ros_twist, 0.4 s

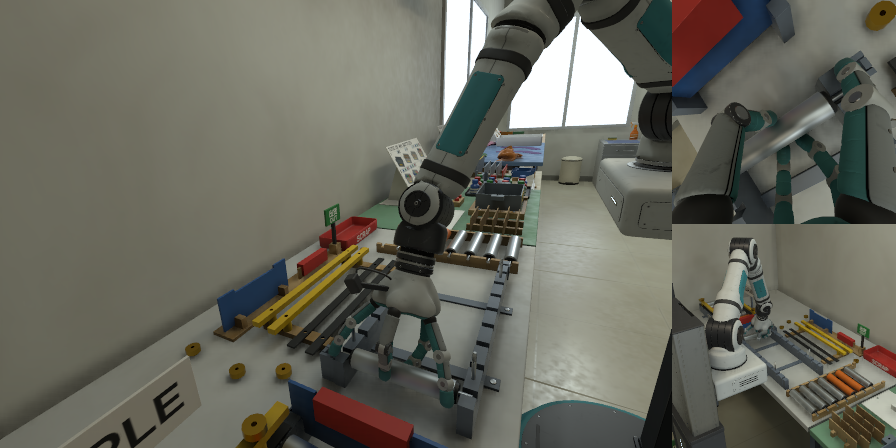R 454 482 44, 8 43 -90, -1 -90 -43, 32, tips 0 -27 146, 89 -29 145, 14 18 146, -14 18 145, -89 -29 145. Base. Camera 294 873 421, 50 -81 -31, -86 -50 -8

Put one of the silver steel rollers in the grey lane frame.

twist: {linear: {x: 0.000, y: 0.000, z: 0.000}, angular: {x: 0.00, y: 0.00, z: 0.00}}
gripper: {position: 0.041}
thumb: {thumb_x: 0.000, thumb_y: -0.011, thumb_z: 0.000}
index: {index_x: 0.005, index_y: -0.002, index_z: -0.002}
middle: {middle_x: 0.007, middle_y: 0.012, middle_z: 0.001}
ring: {ring_x: -0.007, ring_y: 0.011, ring_z: 0.001}
little: {little_x: -0.005, little_y: 0.000, little_z: -0.003}
cmd_vel: {linear: {x: 0.000, y: 0.000}, angular: {z: 0.000}}
